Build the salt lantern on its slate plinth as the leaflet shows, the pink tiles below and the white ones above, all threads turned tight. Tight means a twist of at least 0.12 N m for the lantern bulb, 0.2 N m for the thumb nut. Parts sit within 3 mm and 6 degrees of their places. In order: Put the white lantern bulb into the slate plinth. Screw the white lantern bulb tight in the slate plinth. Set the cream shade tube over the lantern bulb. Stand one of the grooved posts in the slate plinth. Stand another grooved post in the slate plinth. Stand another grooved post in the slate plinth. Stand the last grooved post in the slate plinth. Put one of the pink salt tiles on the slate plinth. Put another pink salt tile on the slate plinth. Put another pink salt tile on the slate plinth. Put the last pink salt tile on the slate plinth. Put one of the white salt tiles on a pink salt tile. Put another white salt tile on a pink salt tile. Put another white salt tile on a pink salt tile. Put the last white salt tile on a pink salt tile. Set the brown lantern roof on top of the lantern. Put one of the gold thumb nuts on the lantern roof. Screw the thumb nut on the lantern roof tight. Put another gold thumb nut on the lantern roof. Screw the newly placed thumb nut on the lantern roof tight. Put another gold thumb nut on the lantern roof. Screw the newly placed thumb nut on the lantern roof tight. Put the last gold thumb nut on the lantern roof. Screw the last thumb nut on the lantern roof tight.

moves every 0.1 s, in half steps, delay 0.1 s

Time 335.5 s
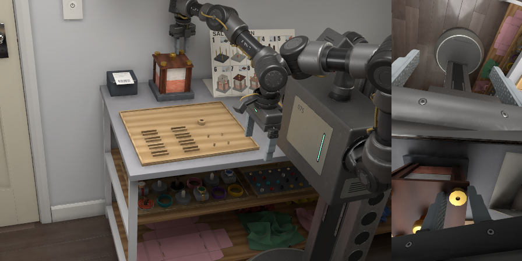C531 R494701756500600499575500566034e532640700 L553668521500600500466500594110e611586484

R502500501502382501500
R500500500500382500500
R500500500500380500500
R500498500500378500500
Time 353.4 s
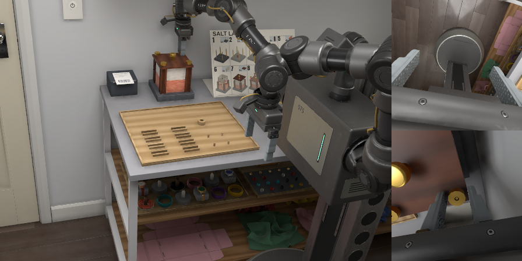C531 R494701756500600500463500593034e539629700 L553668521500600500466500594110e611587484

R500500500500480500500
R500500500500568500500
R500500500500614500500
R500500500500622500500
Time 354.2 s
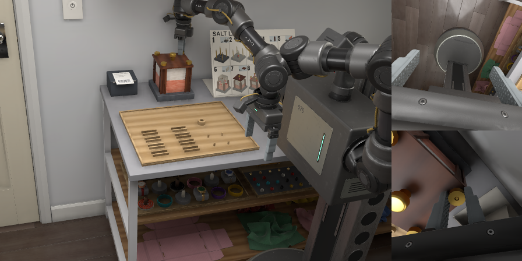C531 R494701756500600500533500594024e537634701 L553668521500600500466500594110e611587484

R500500497500620500500
R500500497500604500510
R500500497500520500500
R500500500500432500500
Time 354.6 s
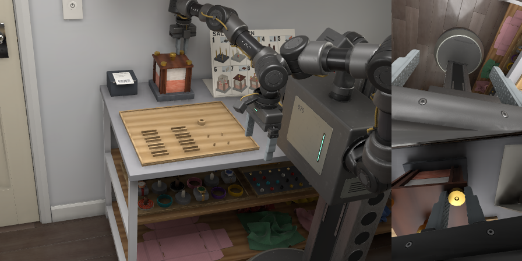C531 R494701756500600500592500538024e532641700 L553668521500600500466500594110e611587484

R502498501500388500500
R503498500500382500500
R500498500500380500500
R498498499500392500484
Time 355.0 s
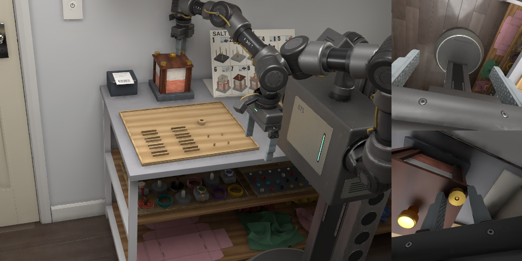C531 R494701756500600500550500587034e536636701 L553668521500600500466500594110e611587484

R498500499500464500500
R500500500500538500500
R501500498500574500500
R501500498500574500500
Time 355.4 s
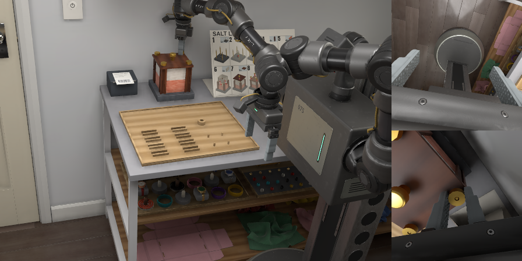C531 R494701756500600500520500598024e537634701 L553668521500600500466500594110e611587484

R501500498500548500492
R500500497500520500500
hold
hold
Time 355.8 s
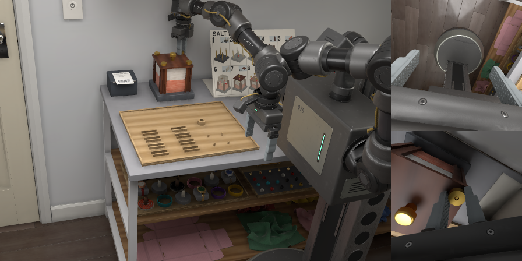C531 R494701756500600500553500585024e535636701 L553668521500600500466500594110e611587484

R500500500500540500500
R500500500500574500500
R498500499500558500500
hold
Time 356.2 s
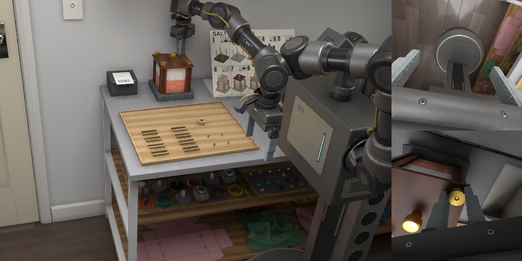C531 R494701756500600500574500568024e533638700 L553668521500600500466500594110e611587484

hold
hold
R500500497500502500510
hold
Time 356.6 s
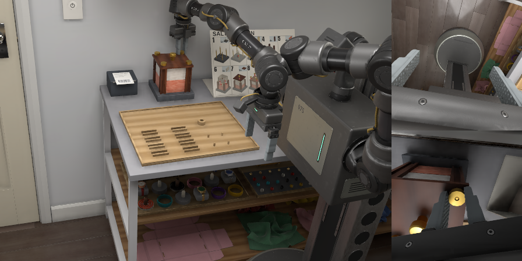C531 R494701756500600500580500560024e533639700 L553668521500600500466500594110e611587484

hold
hold
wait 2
R503484500
R501468498
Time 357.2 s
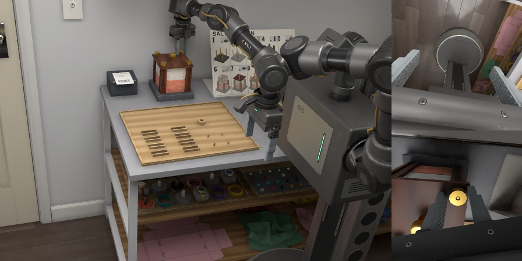C531 R494701756500600500580500560034e533639700 L553668521500600500466500594110e611587484

R502462494
R503464490
R506462482
R510464475
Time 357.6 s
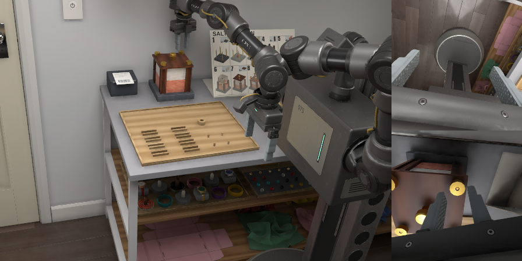C531 R494694755500600500580500560034e532636698 L553668521500600500466500594110e611587484

R515472461e541440496
R520482445e568430507
R523486434e583432514
R525488431498500499540e584444512
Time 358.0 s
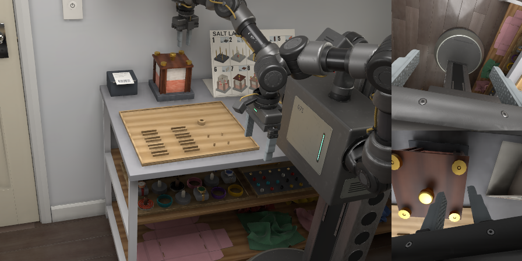C531 R497689747500600500580500560034e541624698 L553668521500600500466500594110e610587484

R525490431500500500540e577450509
R524494433500500500540e566462506
R521496440498500499540e550472501
R518496451497500500540e535478497
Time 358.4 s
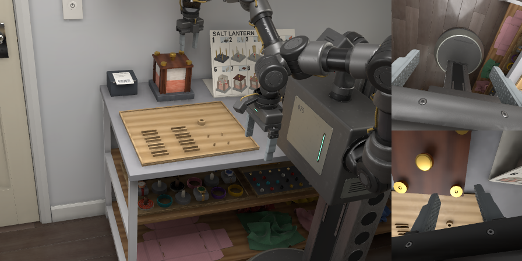C531 R502687732500600501580500560061e558614700 L553668521500600500466500594110e610587484

R514498463497500500536e530484498
R512500471
R505500484
R502500494500500500500
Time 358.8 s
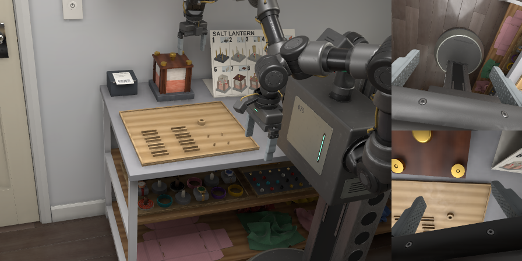C531 R505686724500600500580500560109e565610700 L553668521500600500466500594110e611587484

hold
hold
R500498500
hold
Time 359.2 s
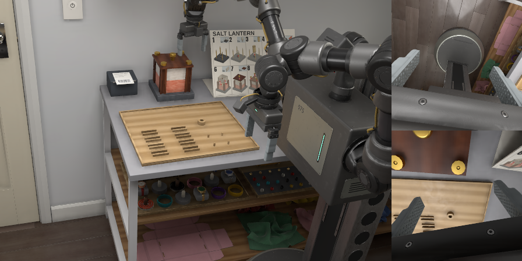C531 R505686723500600500580500559110e565610700 L553668521500600500466500594110e611587484

hold
hold
hold
hold
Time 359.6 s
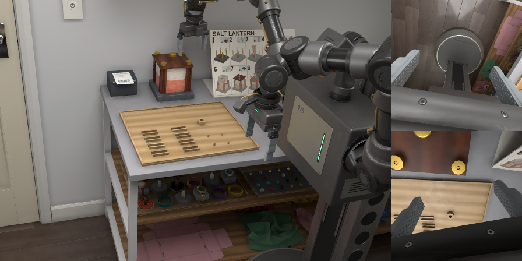C531 R505686723500600500580500560110e565610700 L553668521500600500466500594110e611587484

hold
hold
hold
hold
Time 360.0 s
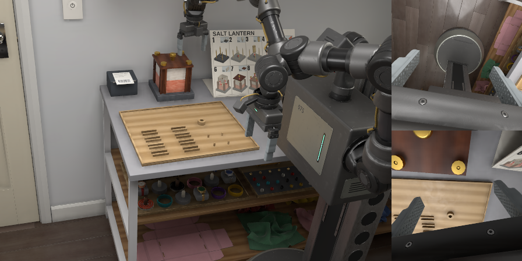C531 R505686723500600500580500560110e565610700 L553668521500600500466500594110e611587484

done
